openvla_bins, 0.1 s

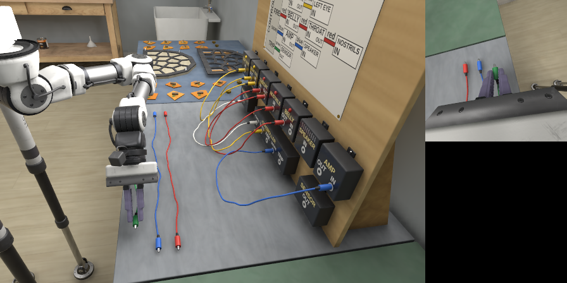R -178 171 638, 8 99 -6, -98 7 -17, 12. Base. Camera 574, 5 -81 -58

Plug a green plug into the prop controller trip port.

139 120 131 128 117 120 1 128 128 128
